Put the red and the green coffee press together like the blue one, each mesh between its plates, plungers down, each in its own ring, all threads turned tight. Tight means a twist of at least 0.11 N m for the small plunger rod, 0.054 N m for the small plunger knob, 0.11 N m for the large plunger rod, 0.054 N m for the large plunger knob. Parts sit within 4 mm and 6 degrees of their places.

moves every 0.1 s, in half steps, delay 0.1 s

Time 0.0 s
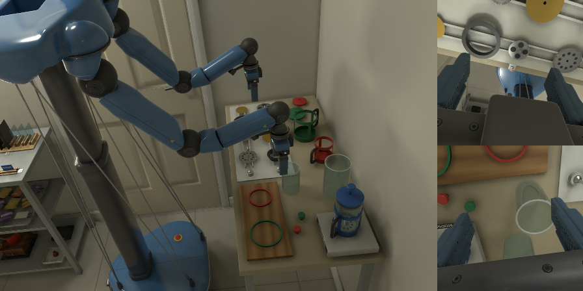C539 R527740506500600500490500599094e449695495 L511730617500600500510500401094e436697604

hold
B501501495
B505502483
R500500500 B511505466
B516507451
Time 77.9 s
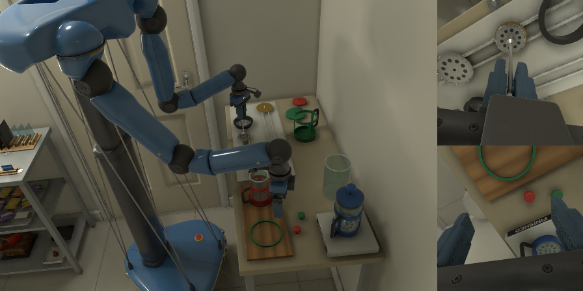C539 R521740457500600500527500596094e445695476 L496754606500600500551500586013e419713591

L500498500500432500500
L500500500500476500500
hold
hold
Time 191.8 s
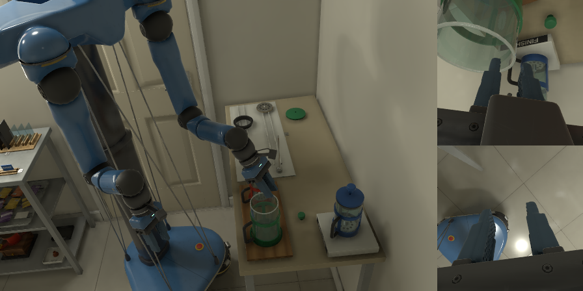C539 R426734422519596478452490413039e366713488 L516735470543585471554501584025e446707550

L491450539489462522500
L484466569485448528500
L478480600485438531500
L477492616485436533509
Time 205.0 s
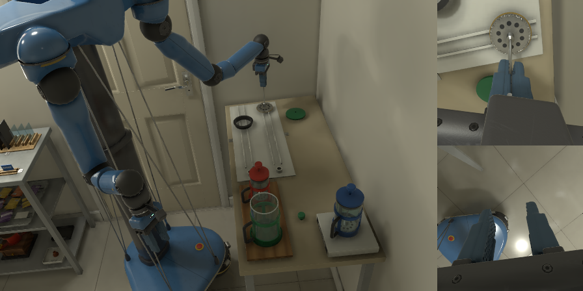C539 R426734422519596478452490413039e366712488 L527748664500600500555500584005e468696610

L500506500500608500500
L499506498500608500500
L499506498500610500500
L500506500500610500500
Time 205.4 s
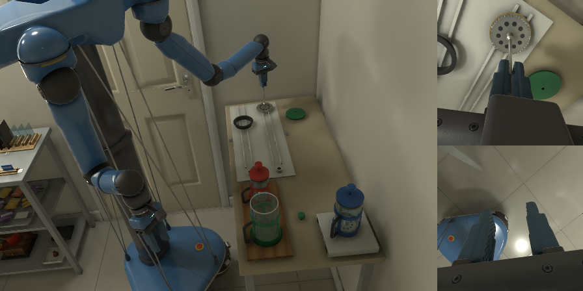C539 R426734422519596478452490413039e366713488 L527748664501600500599499517005e468696610

L500506500500608500500
L500506500500608500500
L499506498500610500500
L499506498500610500500
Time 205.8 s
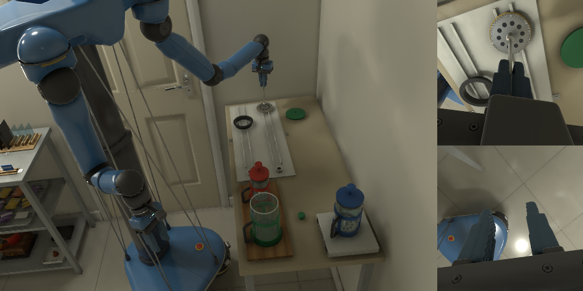C539 R426734422519596478452490413039e366713488 L527748664500600500579500439005e468696610

L500506500500610500500
L500506500500610500500
L500506500500608500500
L499506498500610500500
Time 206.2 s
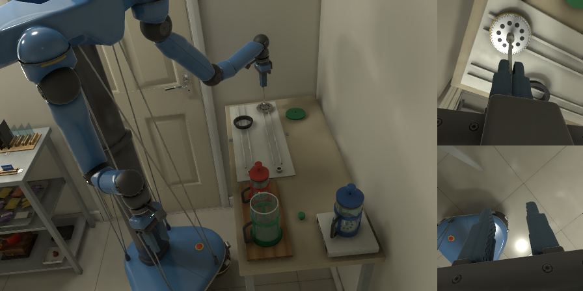C539 R426734422519596478452490413039e366713488 L527748664500600500509500400005e468696610

L500506500500610500500
L500506500500602500510
L500506500500562500508
L500506500500522500500
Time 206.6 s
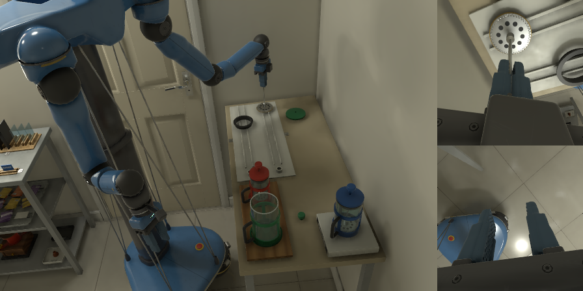C539 R426734422519596478452490413039e366713488 L527749663500600500444500417005e468696610

hold
L500502500
hold
L497498499500492500500
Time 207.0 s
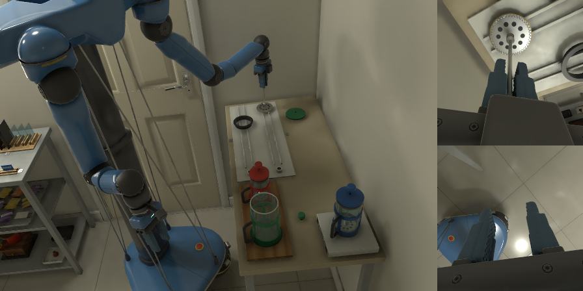C539 R426734422519596478452490413039e366713488 L527749664500600500442500418013e468696610

L497498499500454500500
L500498500500414500500
L500500500500396500500
L500500500500392500500
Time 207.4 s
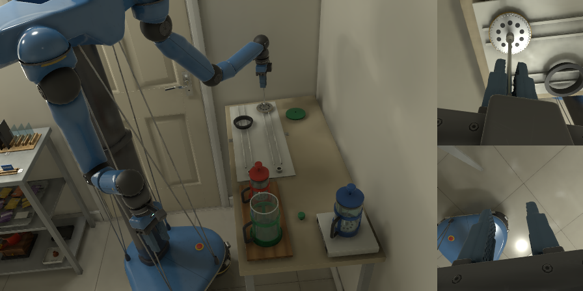C539 R426734422519596478452490413039e366713488 L527749663500600500493500400013e468696610

L500500500500392500500
L500498500500392500500
L500498500500392500500
L500498500500392500500
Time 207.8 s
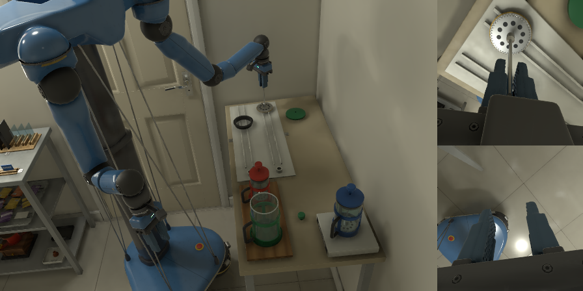C539 R426734422519596478452490413039e366713488 L527749663500600500569500428013e468696610

L500498500500392500500
L500500500500392500500
L500500500500392500500
L500498500500392500500
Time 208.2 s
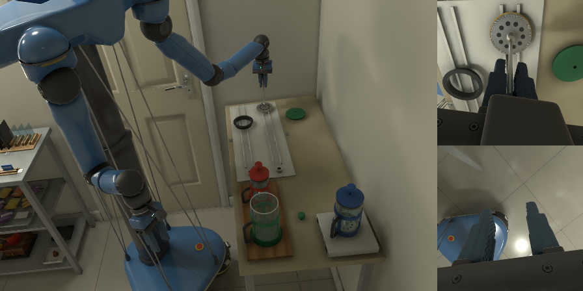C539 R426734422519596478452490413039e366713488 L527749663500600500600500502013e468696610

L500498500500392500500
L500498500500392500500
L500498500500392500500
L498498501500392500500
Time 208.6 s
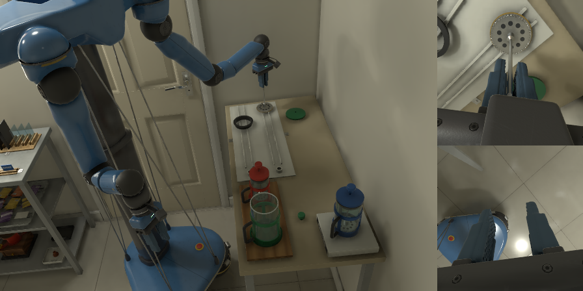C539 R426734422519596478452490413039e366713488 L527749663500600500566500575013e468696610

L498500501500392500500
L500500500500392500500
L500500500500392500500
L500498500502398499487
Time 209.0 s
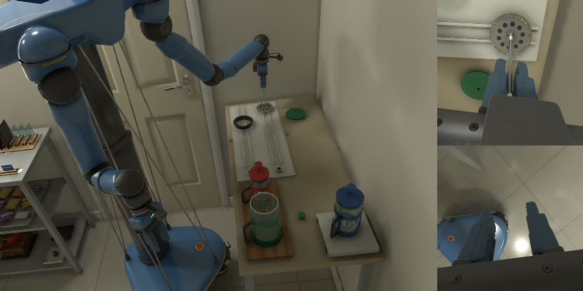C539 R426734422519596478452490413039e366713488 L527749664500600499490501600013e468696610

L500498500502436499500
hold
L500500500500498500500
hold
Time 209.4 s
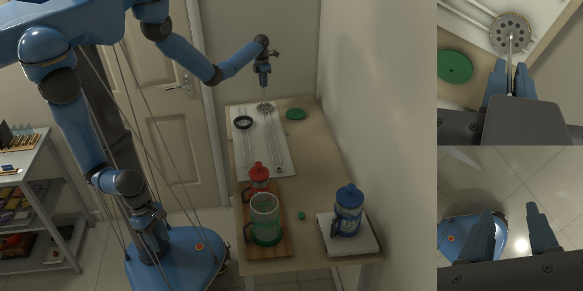C539 R426734422519596478452490413039e366713488 L527748663500600500463500593006e468696610

hold
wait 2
L500504500500546500500
L500506500500592500500
L500506500500606500500
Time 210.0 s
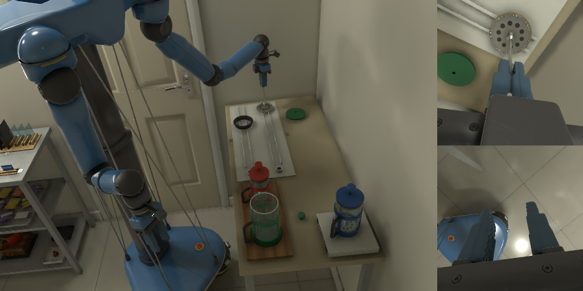C539 R426734422519596478452490413039e366712488 L527748663500600500486500599005e468696610

L500506500500608500500
L500506500500610500500
L500506500500610500500
L500506500500610500500
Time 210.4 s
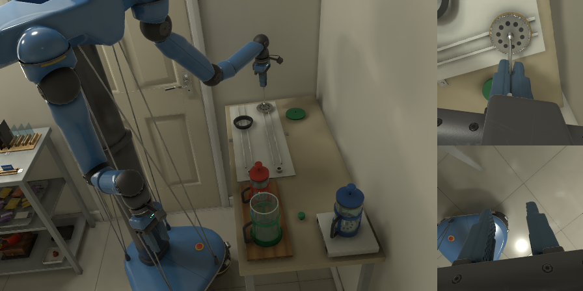C539 R426734422519596478452490413039e366712488 L527748664500600500563500578005e468696610

L500506500500610500500
L500506500500610500500
L499506498500610500500
L499506498500610500500
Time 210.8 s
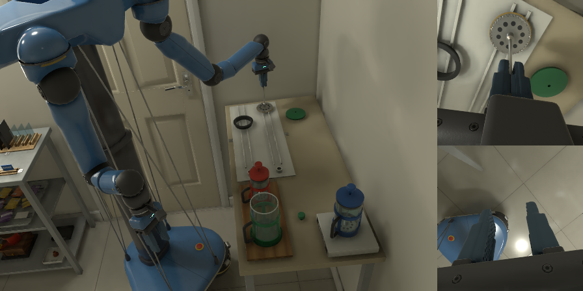C539 R426734422519596478452490413039e366713488 L527749664500600500600500507005e468696610

L500506500500610500500
L500506500500610500500
L500506500500610500500
L499506498500610500500
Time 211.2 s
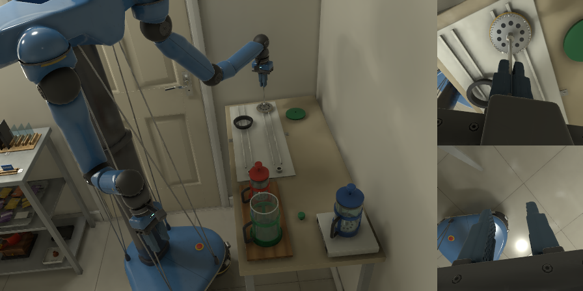C539 R426734422519596478452490413039e366713488 L527749664500600500572500431005e468696610

L499506498500608500500
L500506500500608500500
L500506500500610500500
L500506500500610500500
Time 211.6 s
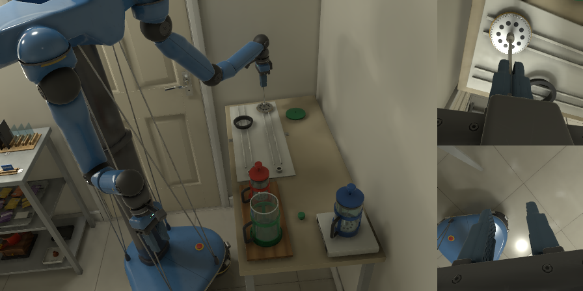C539 R426734422519596478452490413039e366713488 L527749664500600500499500400005e468696610

L500506500500602500510
L500506500500564500508
L500506500500524500500
hold
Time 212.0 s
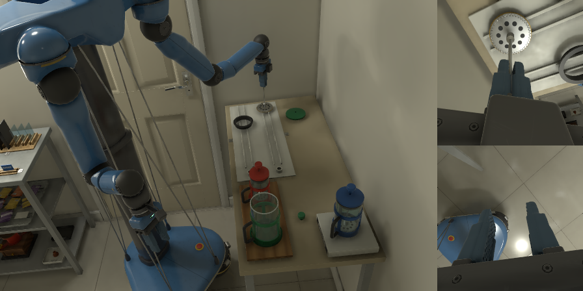C539 R426734422519596478452490413039e366713488 L527749663500600500443500418005e468696610

hold
hold
L499500498500492500500
L497498499500454500500
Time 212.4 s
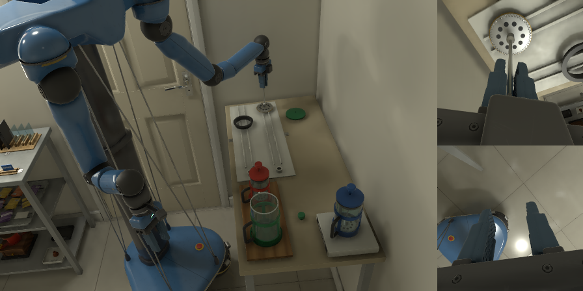C539 R426733422519596478452490413039e366713488 L527750664500600500443500418013e468696610

L498498501500414500500
L500498500500396500500
L500500500500392500500
L500500500500392500500
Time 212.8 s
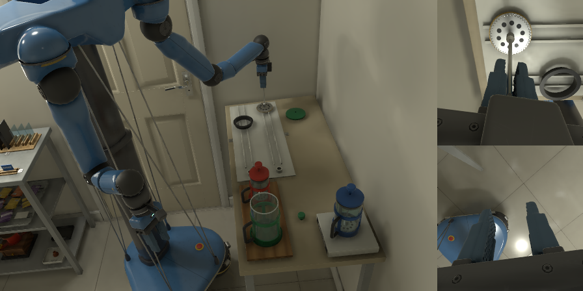C539 R426734422519596478452490413039e366713488 L527749663500600500493500400013e468696610

L500498500500392500500
L500498500500392500500
L500498500500390500500
L500498500500392500500
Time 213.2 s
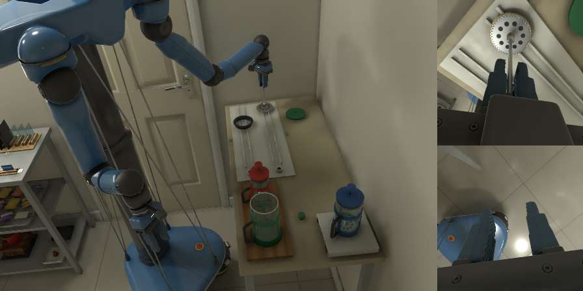C539 R426734422519596478452490413039e366713488 L527749663500600500576500435013e468696610

L500498500500392500500
L500500500500392500500
L500500500500392500500
L500498500500392500500
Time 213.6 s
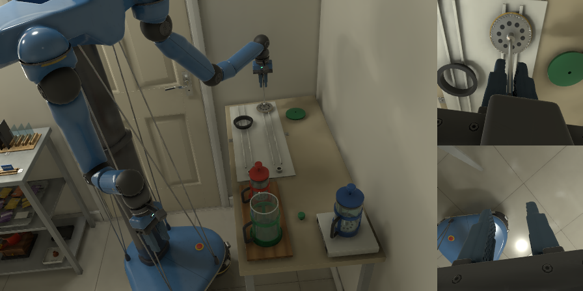C539 R426734422519596478452490413039e366713488 L527749663500600500599500512013e468696610

L500498500500392500500
L500498500500392500500
L500500500500392500500
L500500500500392500500
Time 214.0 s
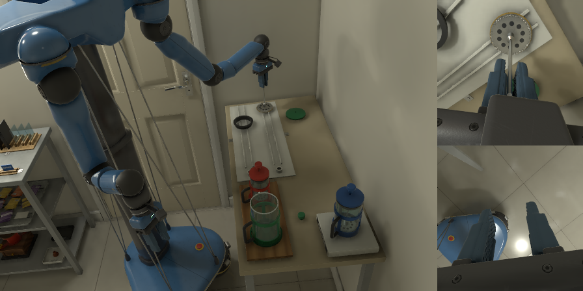C539 R426734422519596478452490413039e366713488 L527749663500600500558500581013e468696610

L500498500502392499500
L498498501502392499500
L499500498500398500487
L499500498500438500500
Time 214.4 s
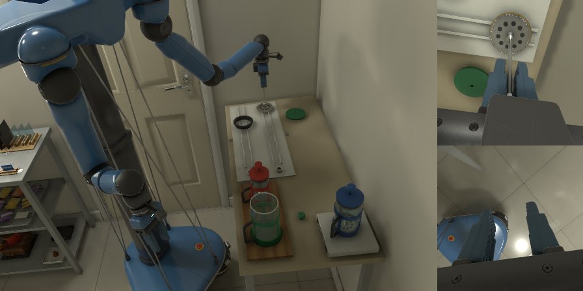C539 R426734422519596478452490413039e366713488 L527749664500600500480500598013e468696610

L500500500500480500500
hold
hold
L500498500500500500500
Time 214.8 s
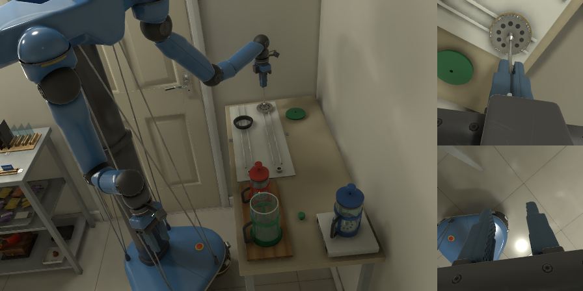C539 R426734422519596478452490413039e366713488 L527749663500600500463500593005e468696610

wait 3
L500502500500546500500
L500504500500592500500
L500504500500606500500
L500506500500608500500
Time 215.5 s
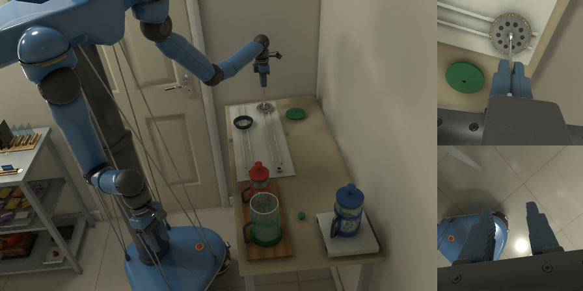C539 R426734422519596478452490413039e366712488 L527749663500600500506500600005e468696610

L500506500500610500500
L500506500500608500500
L499506498500608500500
L499506498500610500500
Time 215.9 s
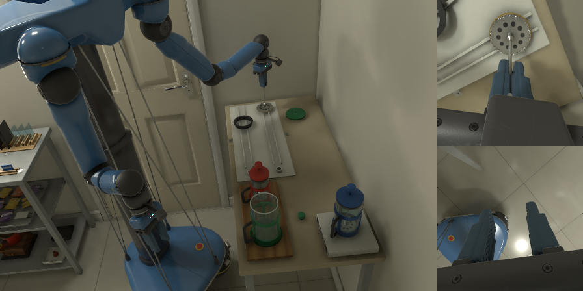C539 R426734422519596478452490413039e366712488 L527749664500600500577500563005e468696610

L499506498500608500500
L499506498500608500500
L499506498500608500500
L499506498501608502500
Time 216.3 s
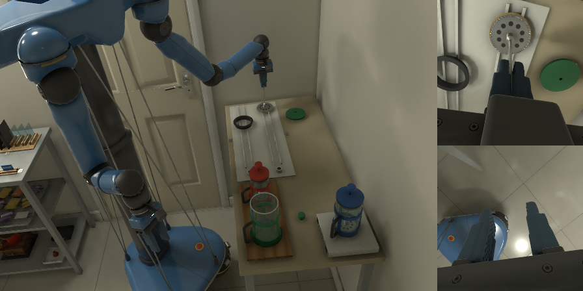C539 R426734422519596478452490413039e366713488 L527749664501600500599499486005e468696610

L499506498501608502500
L497506499500610500500
L498506501498610501500
L498506501501608502500
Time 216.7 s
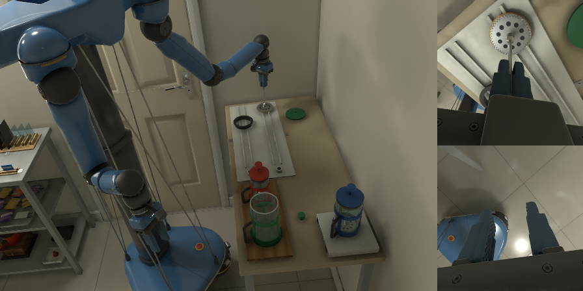C539 R426734422519596478452490413039e366713488 L527749663501600500565500424005e467696610

L499506498501608502500
L497506499500610500500
L498506501500608500500
L498506501500600500510
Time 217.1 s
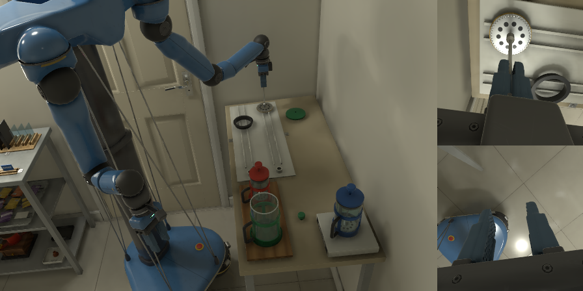C539 R426734422519596478452490413039e366712488 L527749663501600500477500403005e468696610

L500506500501564502508
hold
hold
L498500501500492500500
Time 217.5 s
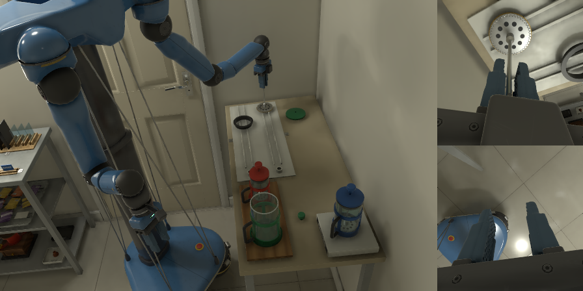C539 R426734422519596478452490413039e366713488 L527750663500600500442500418015e468696610

L497498499500454500500
L499496498500414500500
L500498500500396500500
L500500500500392500500
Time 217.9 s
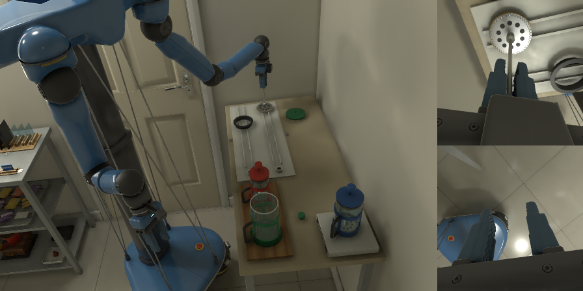C539 R426734422519596478452490413039e366713488 L527749663500600500483500401013e468696610

L500500500500392500500
L500498500500392500500
L500498500500390500500
L500498500500392500500
